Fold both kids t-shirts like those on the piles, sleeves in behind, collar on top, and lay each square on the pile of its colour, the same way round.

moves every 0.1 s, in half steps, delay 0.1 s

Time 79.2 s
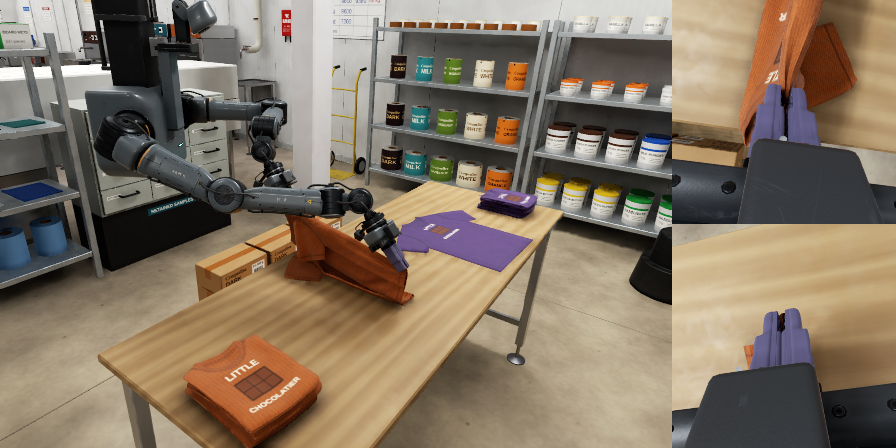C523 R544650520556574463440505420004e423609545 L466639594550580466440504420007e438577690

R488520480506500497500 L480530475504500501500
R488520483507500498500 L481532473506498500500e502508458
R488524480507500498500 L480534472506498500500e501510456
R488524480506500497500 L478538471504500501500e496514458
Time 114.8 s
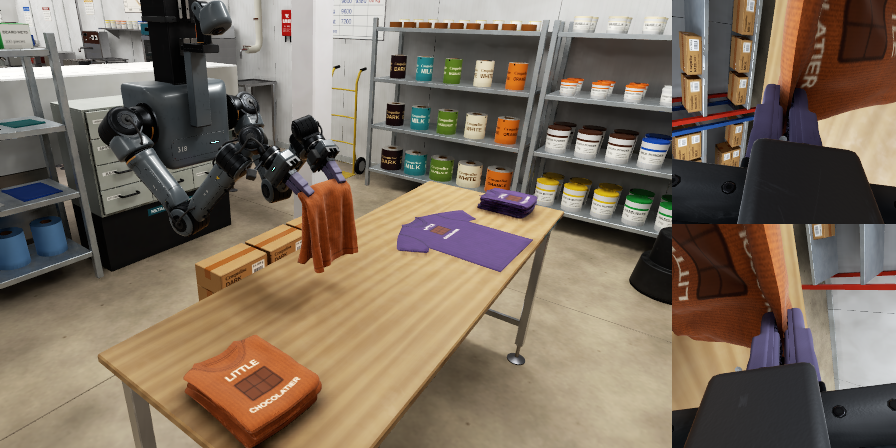C523 R480606541572561467549421463008e385639576 L501606568551561439451579537008e443640654

hold
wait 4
B500498500
B500491499
B501482498
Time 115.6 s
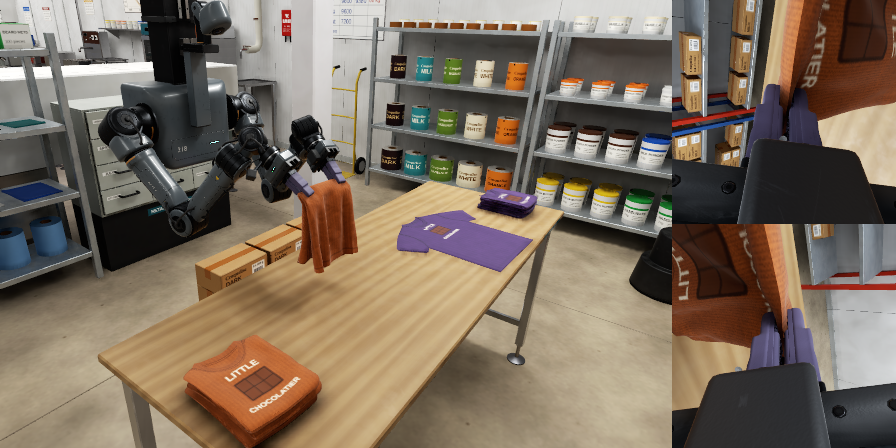C523 R480606541572560467549421463008e385639576 L501606568551561439451579537008e443640654

B501472497
B501463497
B502455496
B502449495
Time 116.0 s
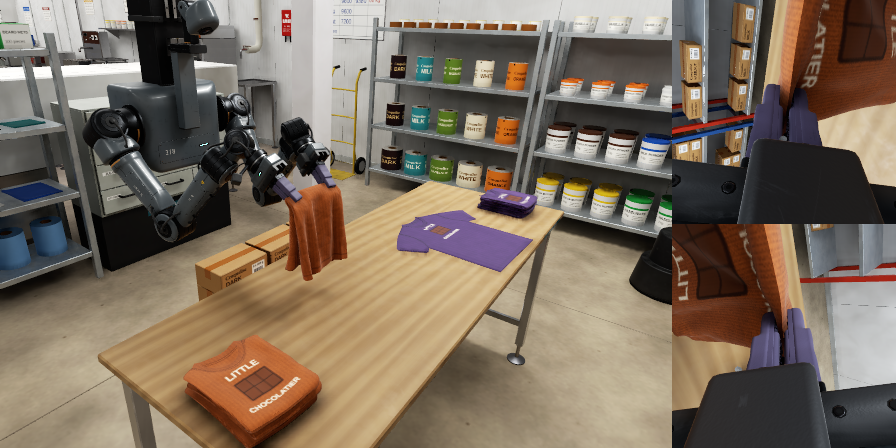C523 R471606528572560466549421462008e377639566 L492606556551561439452579538008e436640643

B502443494
B502439494
B502436494
B502434494
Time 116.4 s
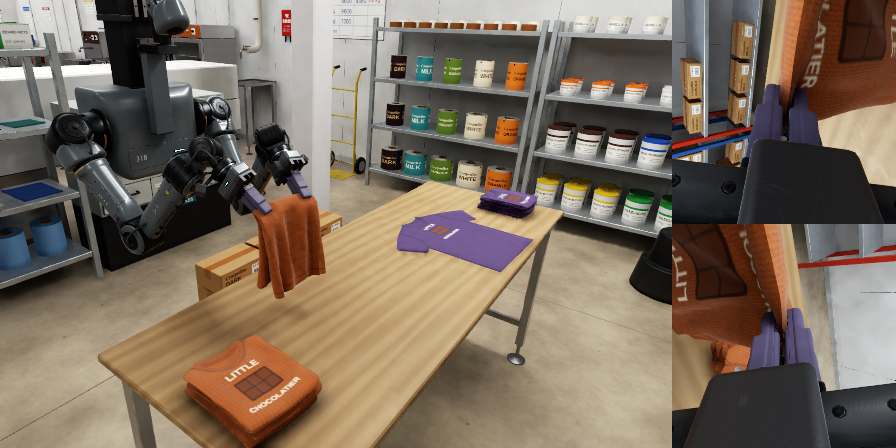C523 R453606505571560465548421462008e361639545 L475606532549561438452579539008e421640622

B502433493
B502434493
B502436494
B502440494
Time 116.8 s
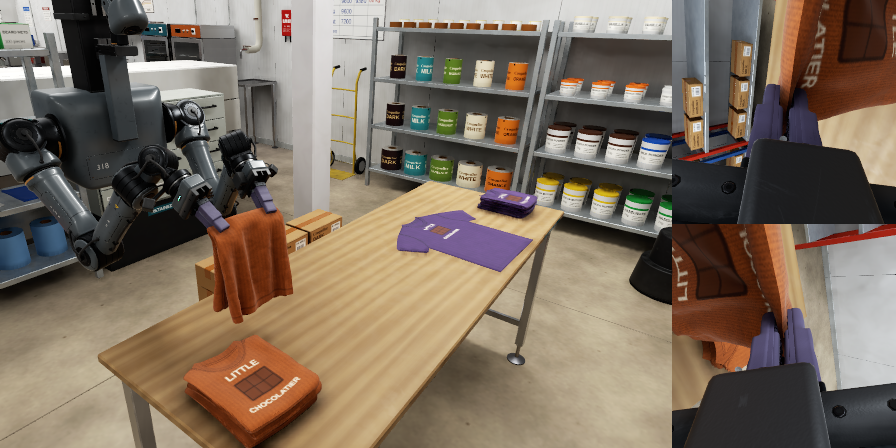C523 R433606478571560463547421461008e342639521 L455606505548561437453579540008e404640596

B502446495
B502452495
B501458496
B501466497
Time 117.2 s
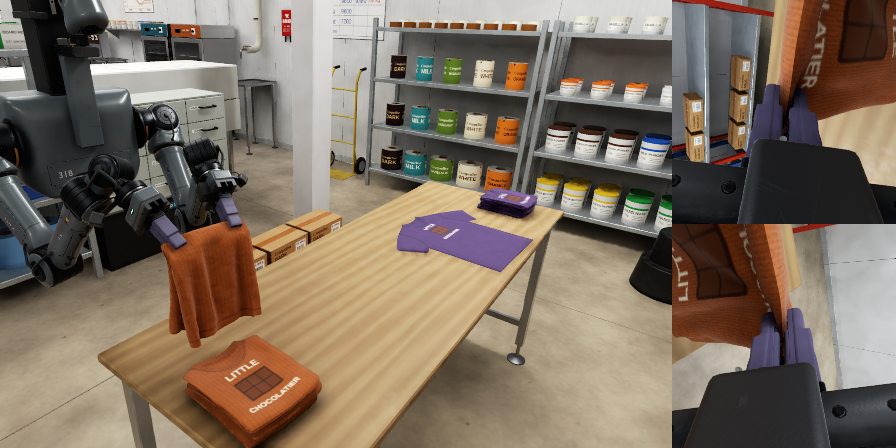C523 R416606458570560462546421460008e325639501 L439606484547561436454579540008e388640575

B501475498
B501485498
B500494499
hold
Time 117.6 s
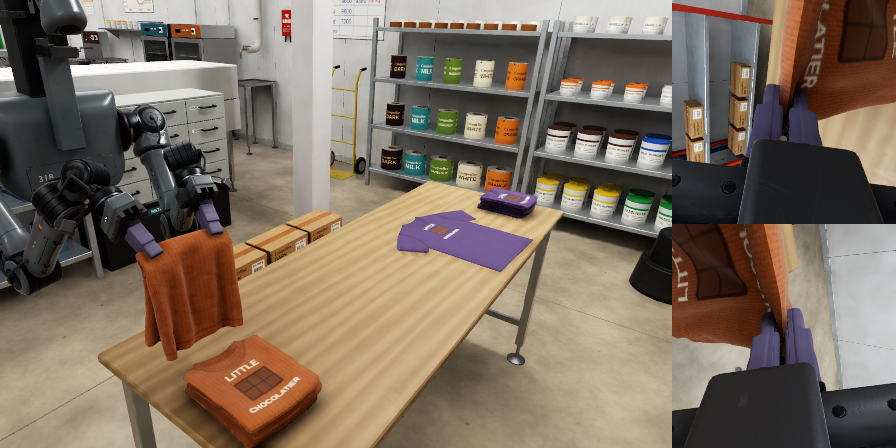C523 R409606449570560462546421460008e317639492 L432606475547561436454579541008e381640565

hold
hold
hold
hold
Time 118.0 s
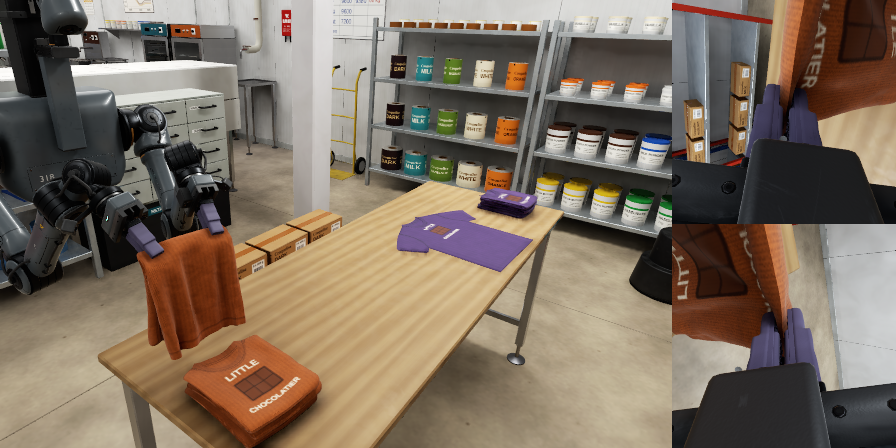C523 R409606450570560462546421460008e317639492 L432606476547561436454579541008e381640565

hold
hold
hold
hold
Re506504503 Le500504494
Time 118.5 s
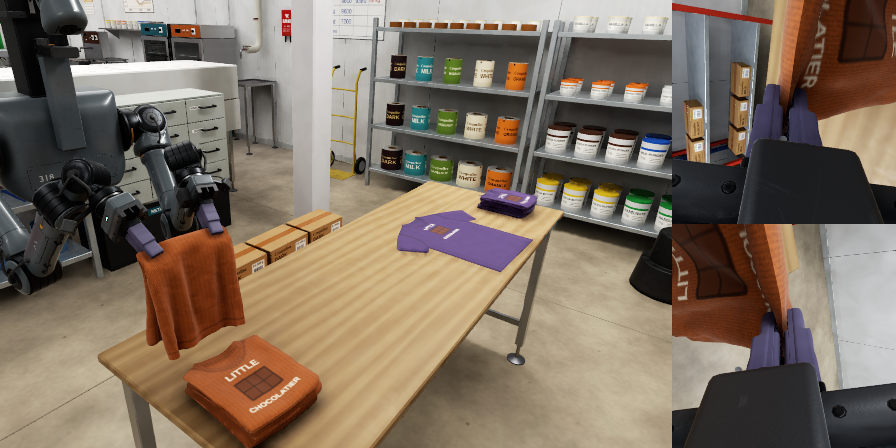C523 R409606450570560462546421460008e317639492 L432606476547561436454579541008e380640565

Re511506503 L500498500e501506490
R501498501e516508504 Le501508487
Re516510504 Le503510486
Re517514503 Le504512484
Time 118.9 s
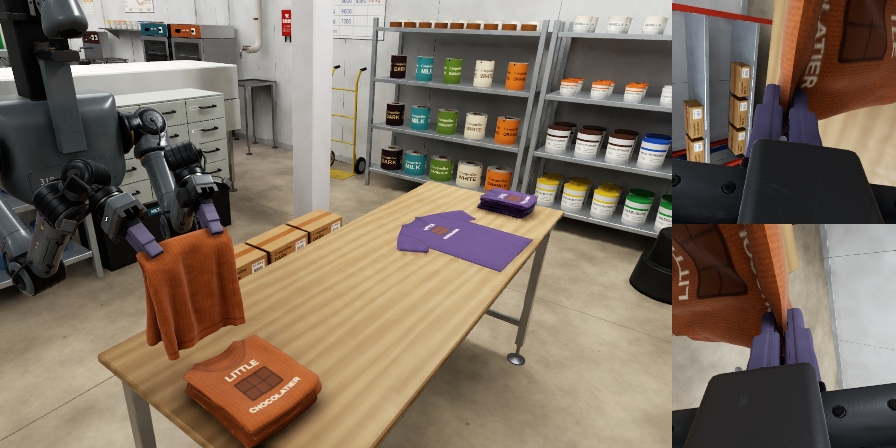C523 R409606450570560462546421460008e319640492 L432606476547561436454579541008e380641563

Re520514503 Le504514482
Re523514502 Le504514479
R499498499e523514502 Le505514477
Re524514501 Le507514479
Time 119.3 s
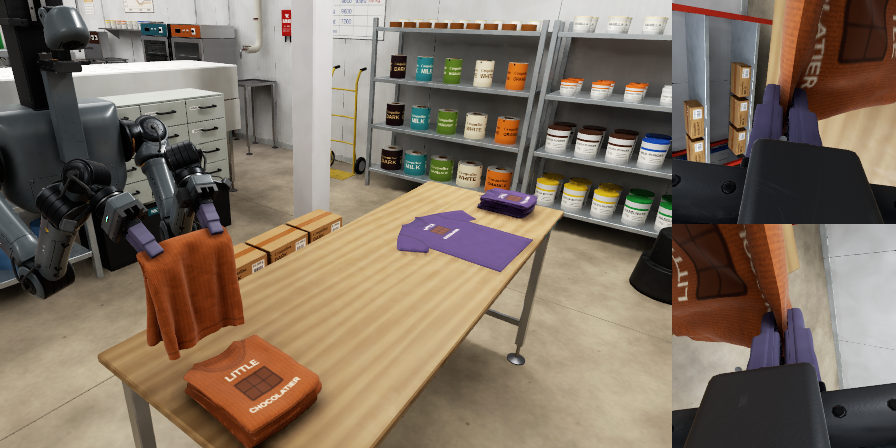C523 R409606450570560462546421460008e323643493 L432606476547561436454579541008e381645559

Re523514500 Le507514479
Re523514500 L500498500e507514479
Re521512498 Le508514480
Re520512497 Le508512480
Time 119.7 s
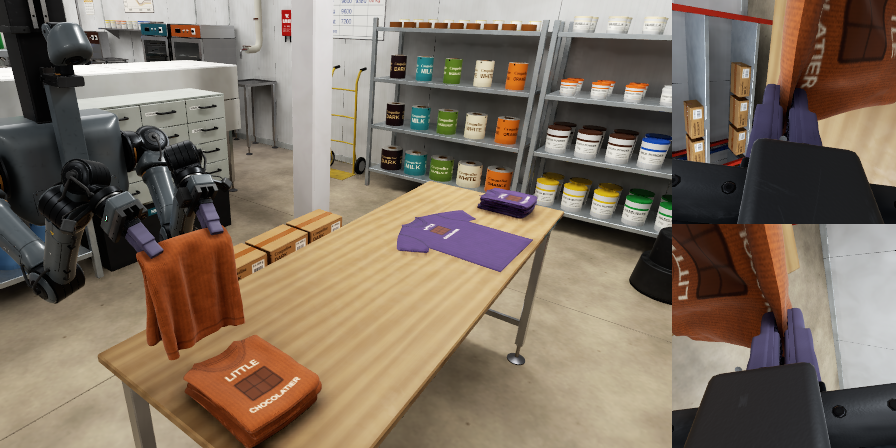C523 R409606450570560462546421460008e328647494 L432606476547561436454579541008e382648554

Re520512497 Le508512480
Re520512497 Le508512480
Re518512495 Le508512480
Re518510495 Le508512483
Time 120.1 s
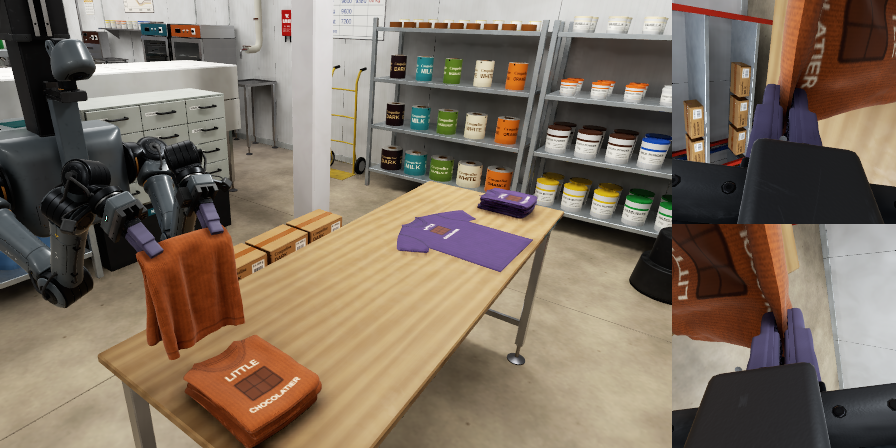C523 R409606450570560462546421460008e333649493 L432606476547561436454579541008e384651550

Re518510495 Le508510483
Re517510494 L500500500e508510483
Re514510494 Le508510486
R500500500e510506496 Le505506489
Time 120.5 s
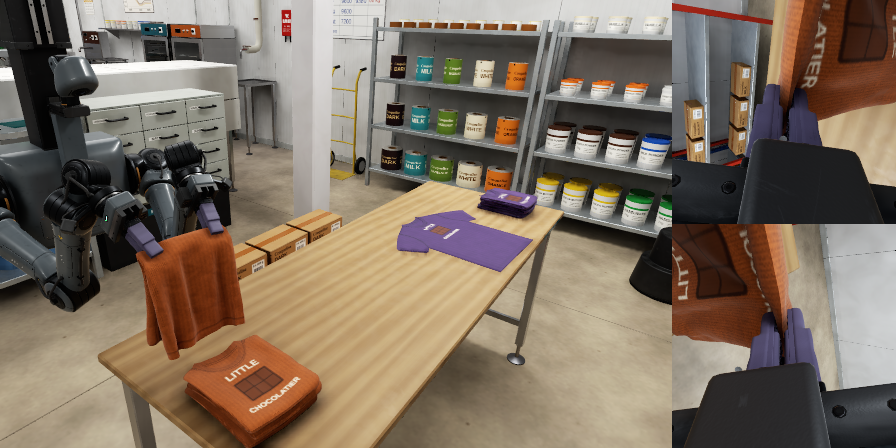C523 R409606450570561462546421460008e337652492 L432606476547561436454579541008e386653546

Re507506496 Le504504493
Re506506497 Le504504496
R500502500
Re501502499 L500502500e501502499
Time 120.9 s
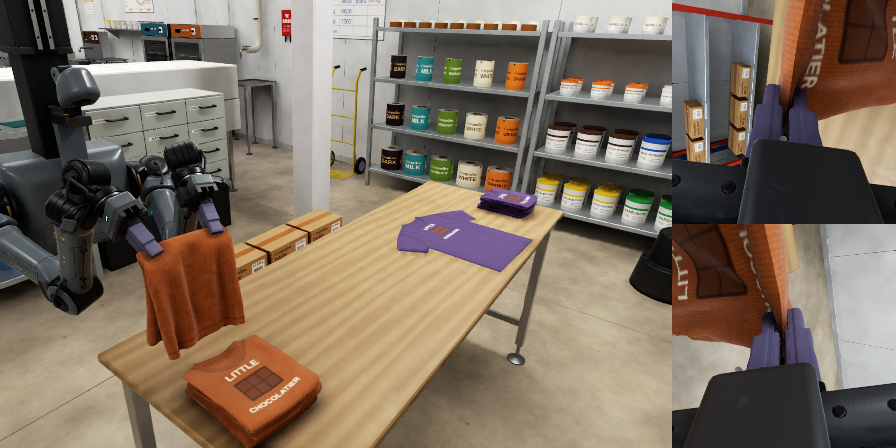C523 R409606450570561462546421460008e339653491 L432606476547561436454579541008e387654544

hold
hold
hold
hold
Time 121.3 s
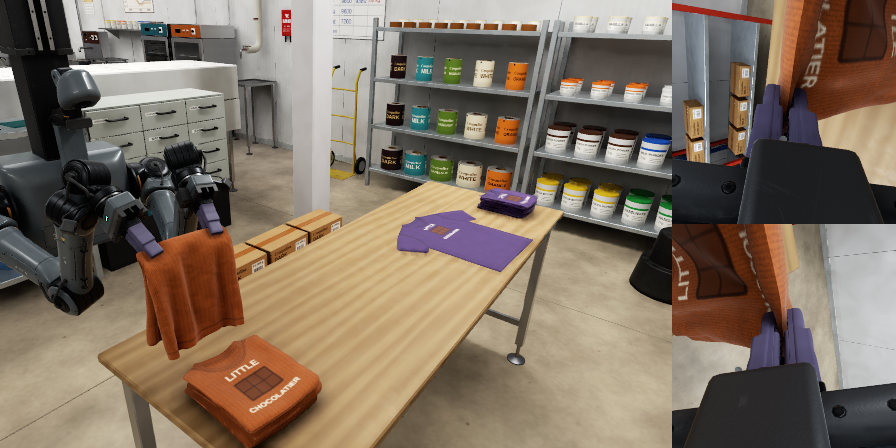C523 R409606450570560462546421460008e339653491 L432606476547561436454579541008e387655544

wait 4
R499508504 L497508506
R496518510499500499500 L495518511499500499500
R493524516e482534499 L493524516
R492526517500500497500e477538495 L492526517499500499500
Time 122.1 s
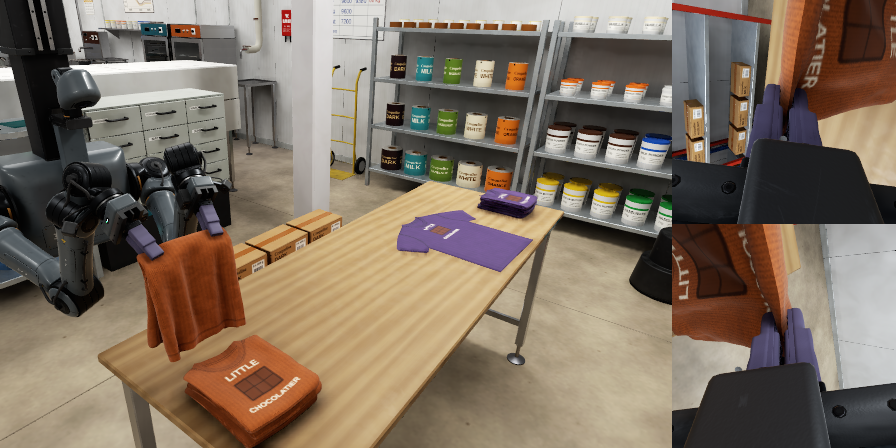C523 R409608451570560461546421460008e338655492 L432608477547560435454579540008e386657545

R492526514e477536495 L493528516497500497500
R493526513497500497500e477534495 L493528513
R495524511e479528496 L495524511
R496522507e483522497 L496520507499500499500
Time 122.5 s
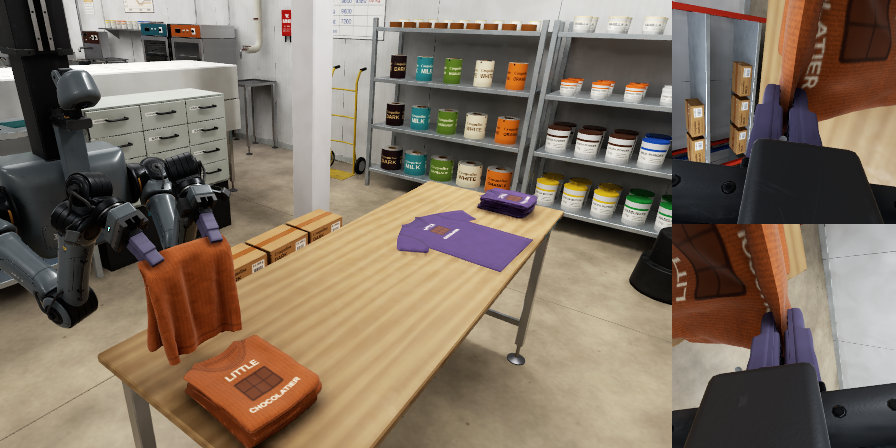C523 R407614454571558461545420461008e333663491 L430614481548558434455580539008e384664548

R503516500e487514496 L503516500
R507514493 L508512494
R513508490 L514510488
R518508484 L518510484
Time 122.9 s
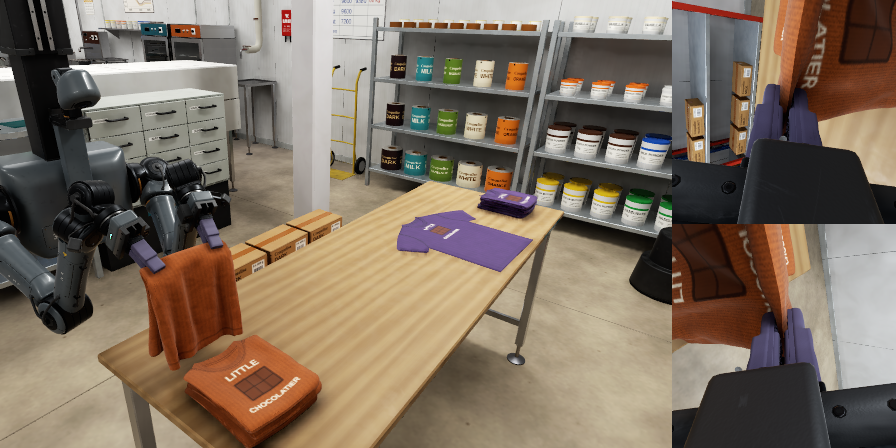C523 R407618455571558461544419461008e331666490 L430618481548558434456581539008e383667550

R522508480 L521508481
R525508477 L525508480
R526506476 L528508477
R528508477 L529508475
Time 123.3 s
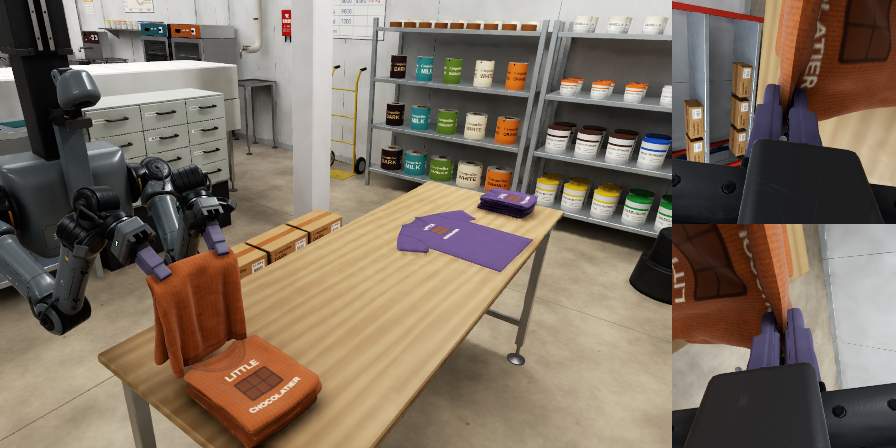C523 R412620451571558461545419461008e330665488 L435620477548558434456581539008e385666551

R527510478 L526508476
R525510477 L524510478
R524514478 L524514481
R522516480 L524516481
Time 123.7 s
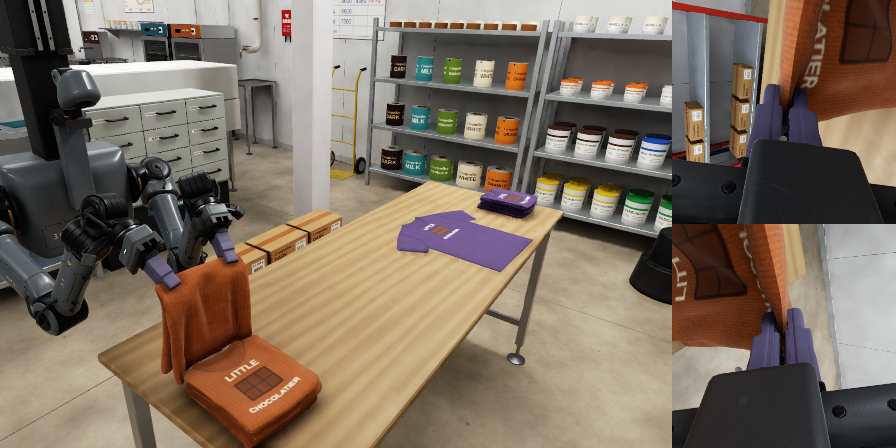C523 R418622445571558461545419461008e331663485 L441622471548558434456581539008e387664551

R522518480 L522518480500500500500
R522520480500500500500 L522520480501500501500
R522522480 L525522480
R524524478501500501500 L525524480
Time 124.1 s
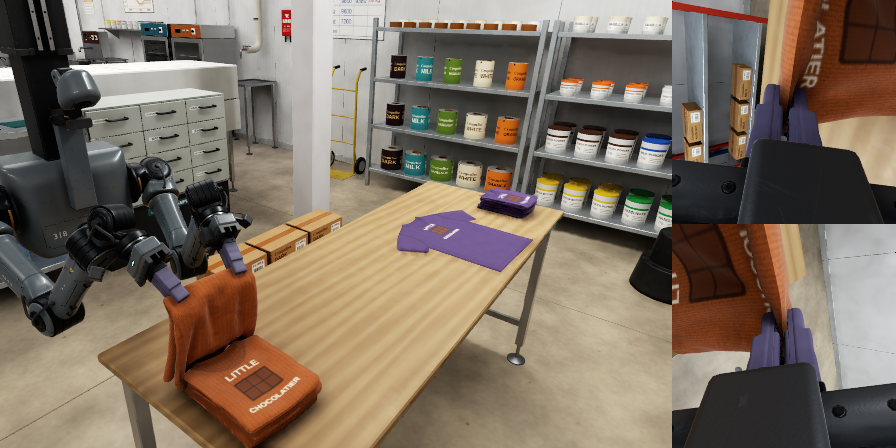C523 R423626441571559461545420461008e330663483 L446626467548559435455580539008e389663551

R525524480 L525526480
R525526480 L525526480501500501500
R525528480 L522526480
R524526478500500500500 L522526480
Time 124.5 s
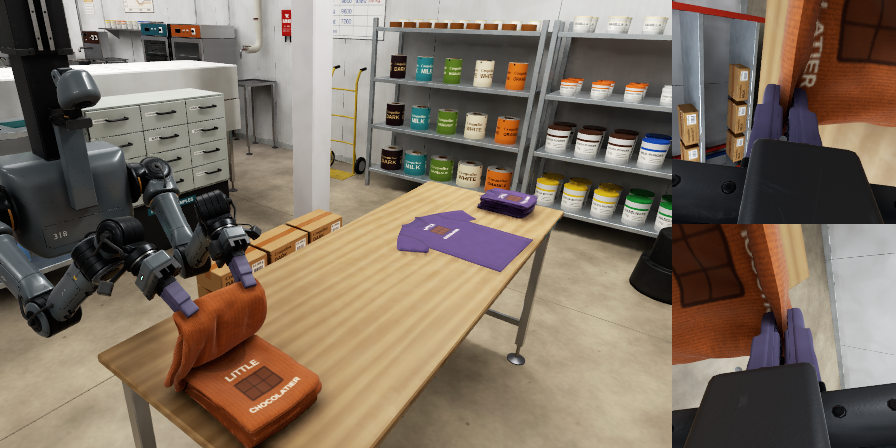C523 R429632436570560461546420460008e329661480 L452632462547560435455580540008e392662552

R522526480 L524526478
R522524480501500501500 L525526480501500501500
R524524478 L524526481
R524524478 L524522481
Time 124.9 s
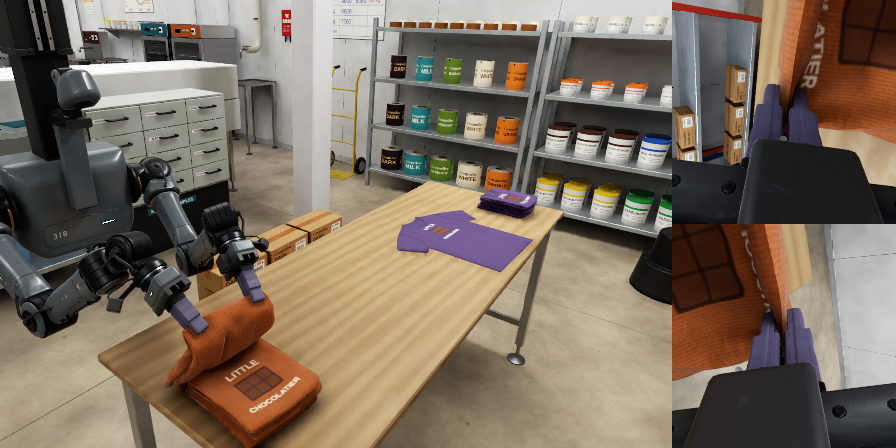C523 R434638431570561462546421460008e329660478 L457638458547560436454579541008e394661553

R522524480 L522522480
R524522481 L522524480
R525522480499500499500 L525524480499500499500
R524522478 L525522480
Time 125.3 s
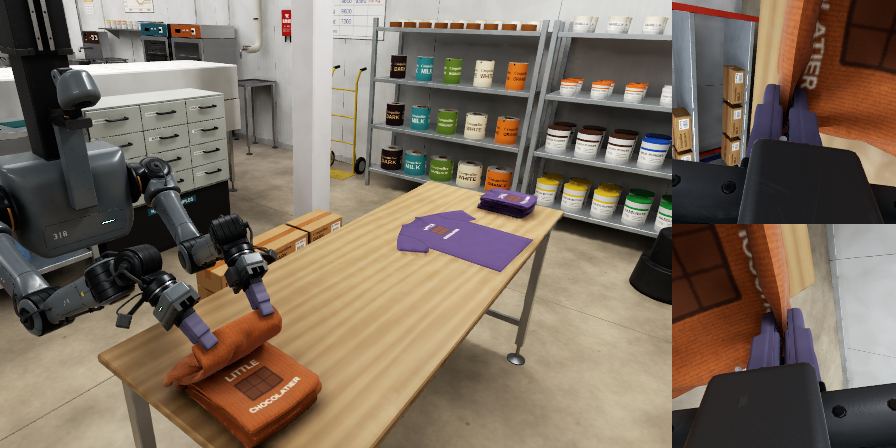C523 R439644427570561462547421459008e330657476 L462644453547561436454579541008e396658553

R524524478499500496500 L524524478499500499500
R522524480 L524524478
R522522480 L524522481499500499500
R525520480499500499500 L524520481
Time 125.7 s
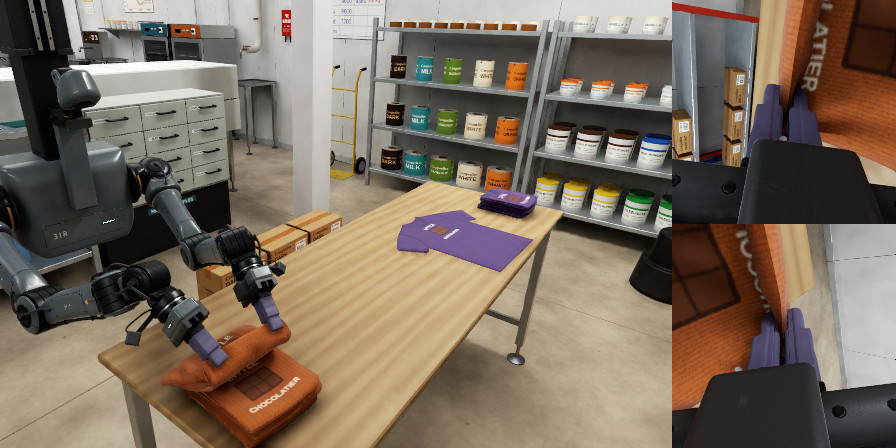C523 R444648422571559461545420460008e330654474 L467648449547560435454579540008e398655552

R524520481 L524520481499500499500
R521518481499500499500 L521518481
R518518484 L518518484499500499500
R518516484499500499500 L518516484
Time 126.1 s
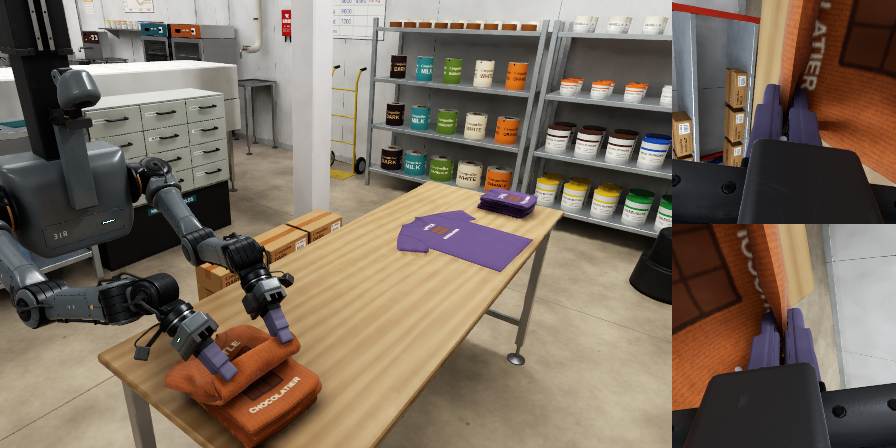C523 R450654418571559461545420461008e332649473 L473654444548559435455580539008e400651551

R518514487 L518516484500500497500
R517512486499500499500 L517510486
R517510486497500497500 L515510487499500499500
R515510487 L514510488
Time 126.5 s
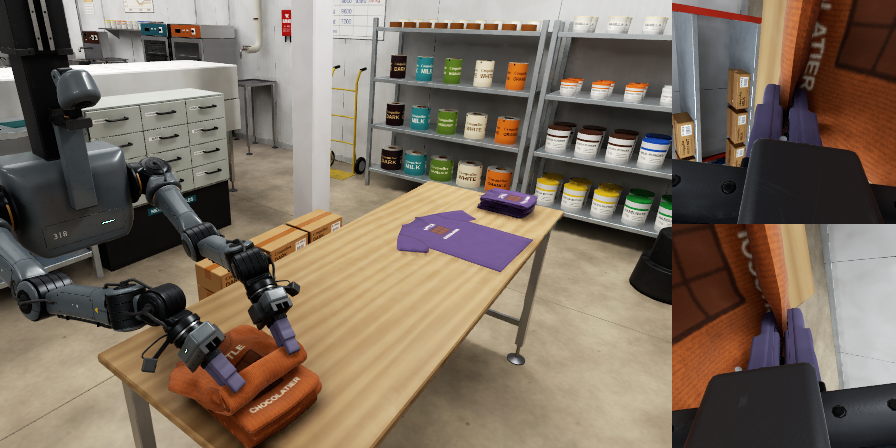C523 R454657414571558461545419461008e334644472 L477657440548558434456581539008e401646549

R510510490 L513510490499498499500
R508506491 L510506493
R506504494499500499500 L504504496499500499500
hold
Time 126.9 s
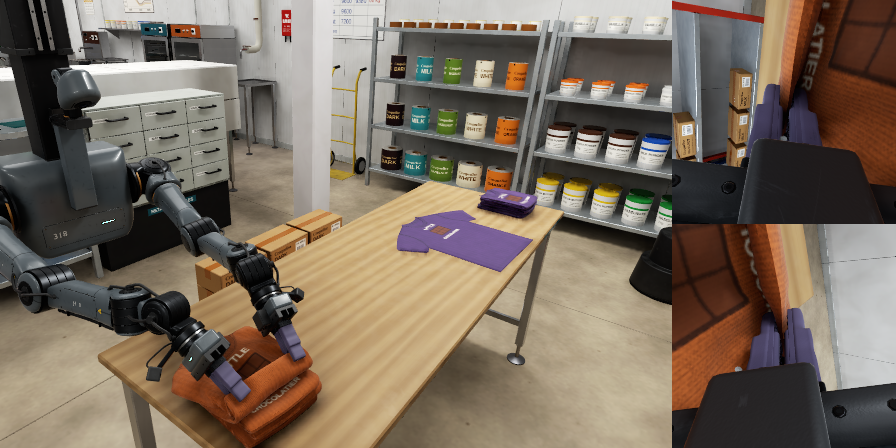C523 R456659412572557460544419462008e336639472 L479659438549557434456582538008e401641548

hold
hold
hold
hold
hold
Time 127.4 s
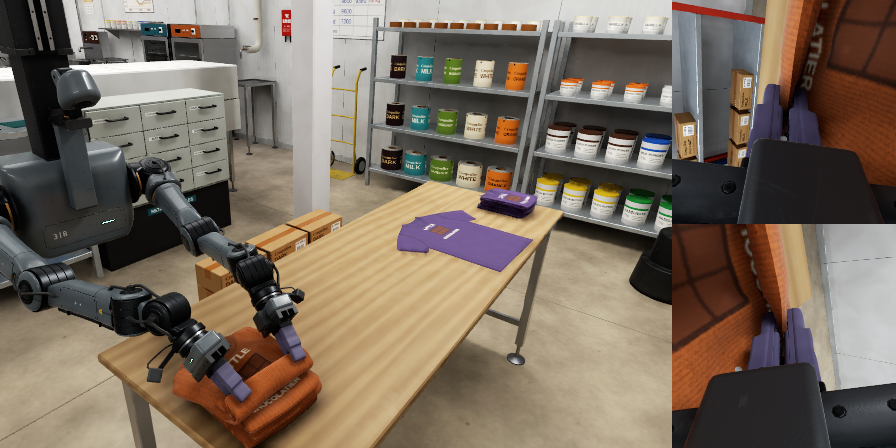C523 R457659412572557460543418462008e336639472 L479659438549556434457582538008e401641548

R503500500
hold
hold
hold
hold
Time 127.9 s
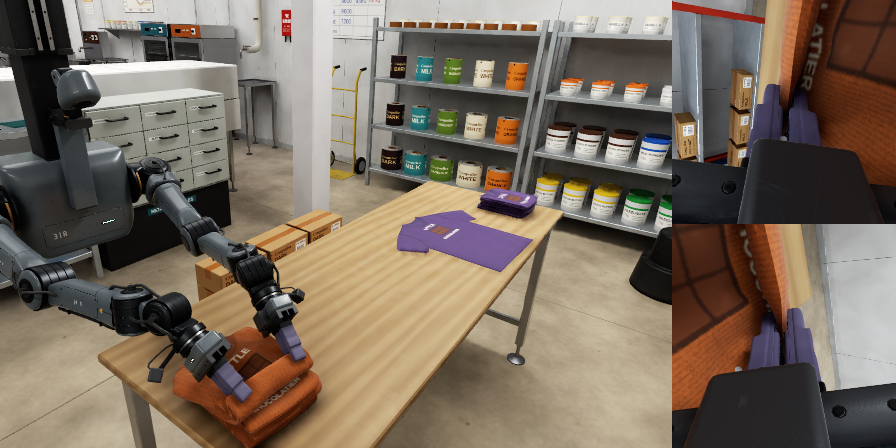C523 R457659412572557460543418462008e336638472 L479659438549556434457582538008e401641548

R500498500500500500505 L501498499500500500504
R501496499500500500513 L503496497500500500512
R503494497 L503494497
R506492497500500497521 L503494497499500499520
R506490497499500496500 L504492496497500497500
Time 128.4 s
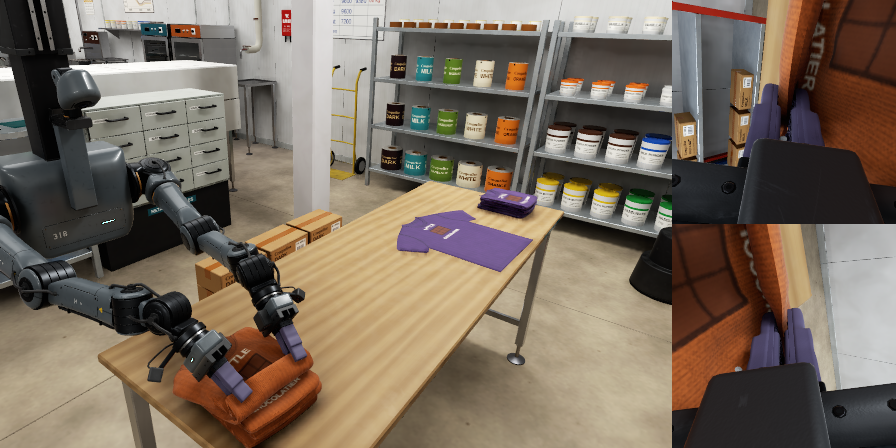C523 R457659411572557460544418462014e336637472 L480658438549557434457582538018e401640547

R503492497497500497508 L504492496497500497507
R504492496 L504492496
R504492496499500499508 L504490496499500499508
R506490497497500497500 L504488496499500496500
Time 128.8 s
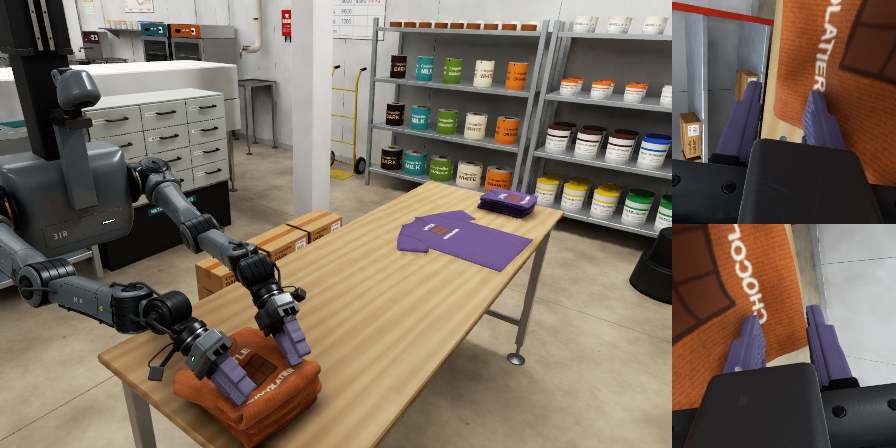C523 R458657411573555459542417463036e337635472 L481657437550555433458583536036e402638547

R504492496497500497508 L506494497500500497508
R503494497 L504496499499500499500
R503494497499500499500 L503492497
L501496499499500499500
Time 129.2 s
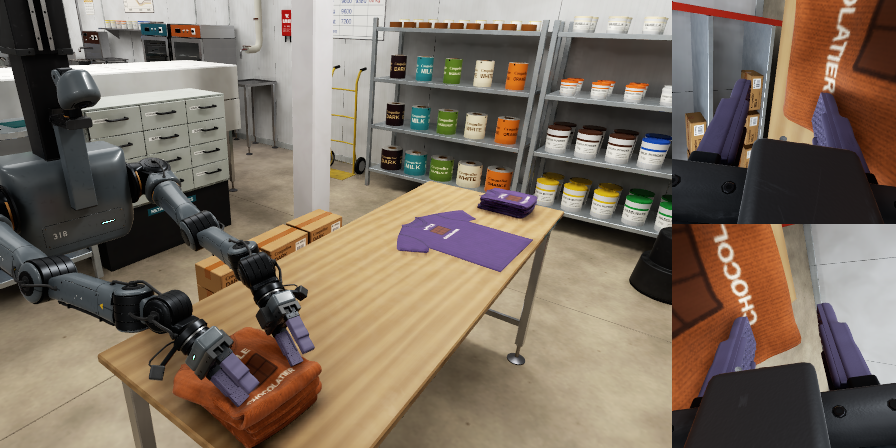C523 R459655410574553458540416465052e337633472 L482655436551553432460584536052e402636546

hold
R500502500
L500500500
hold
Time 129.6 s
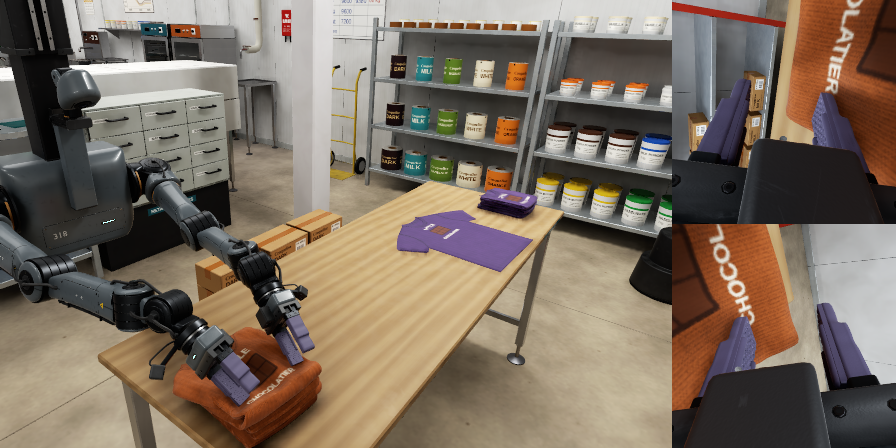C523 R459654410574552458540415465052e338633472 L482654436551552432460585535052e402636547

R500498500
R500492500 L500494500
R500484500e500482500 L500482500e499484499
R500470500e500468500 L500470500e499468499
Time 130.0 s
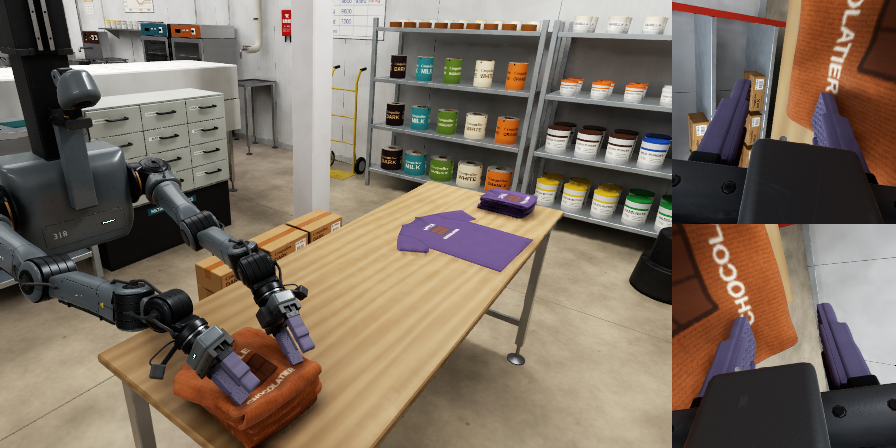C523 R459654410574552458540415465052e338632472 L482654436551552432460585535052e402636546

R501458499e500458500 L500460497e499458499
R501454499e500458500 L500454500e500458500
R500452500e500458500 L500450500e500458500
R500458500e500462500 L500460500e500460500
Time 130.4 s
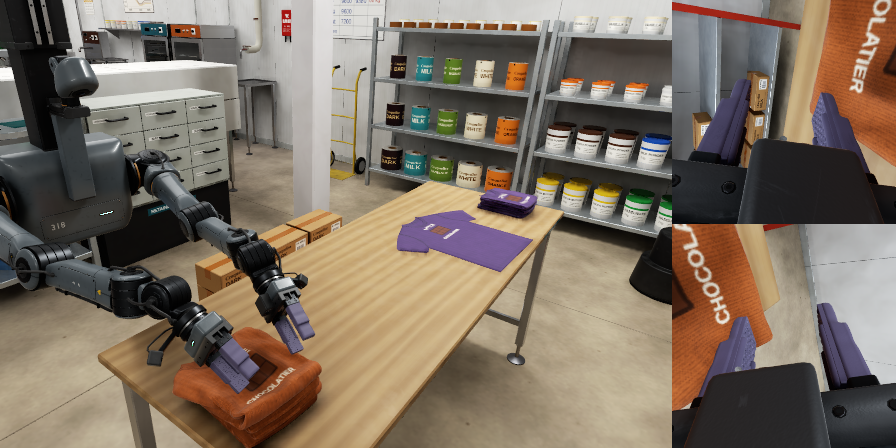C523 R459645409574552458540415465052e338624472 L482645436551552432460585535052e402628546

R500464500e500464500 L500464500e500464500
R500464500e500464500 L500466500e500464500
R500464500e500466500 L500466500e500466500
R500466500e500468500 L500466500e500466500
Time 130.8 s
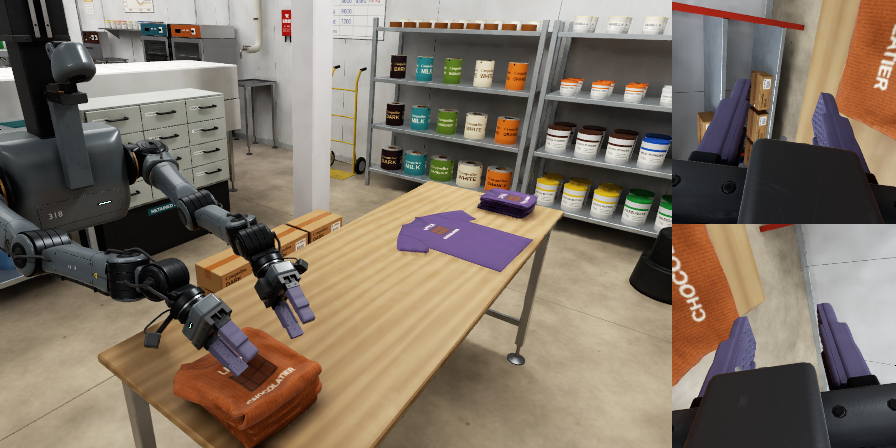C523 R459636409574552458540415465052e338615472 L482636436551552432460585535052e402619546

R500466500e500466500 L500466500e500466500
R500466500e500466500 L500466500e500466500
R500466500e500466500 L500466500e500466500
R500468500e500466500 L500468500e500466500
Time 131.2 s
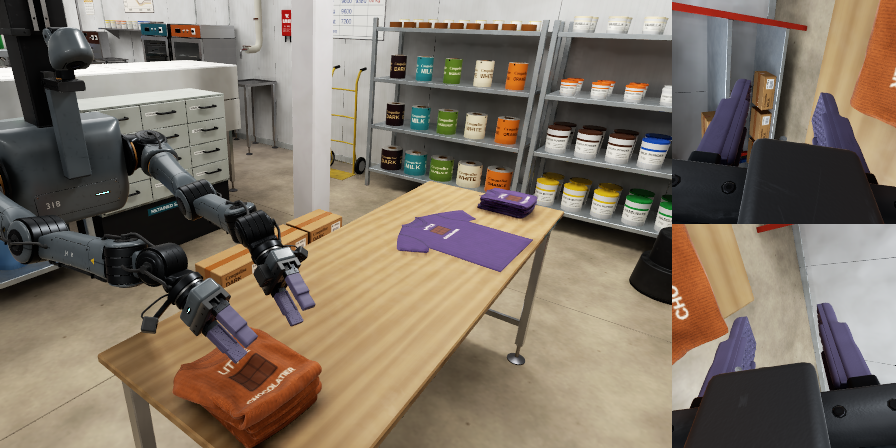C523 R459628410574552458540415465052e338608472 L482628436551552432460585535052e402611546

R500468500e500466500 L500468500e500466500
R500466500e500466500 L500466500e500466500
R500466500e500468500 L500466500e500468500
R500470500e500470500 L500470500e500470500
